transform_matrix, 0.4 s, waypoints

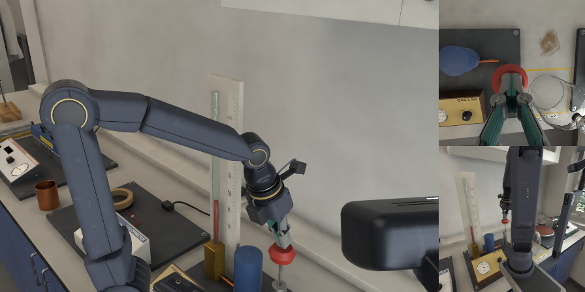R 411 -99 1129, 34 -11 -94, 1 -99 12, 0. Camera -118 -492 1632, 61 67 -42, 74 -67 0
matrix: 0.942 0.008 0.335 0.411 0.046 -0.993 -0.107 -0.099 0.332 0.116 -0.936 1.129; gripper: 0.000

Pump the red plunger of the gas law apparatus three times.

matrix: 0.943 0.009 0.333 0.411 0.047 -0.993 -0.106 -0.099 0.330 0.115 -0.937 1.063; gripper: 0.001
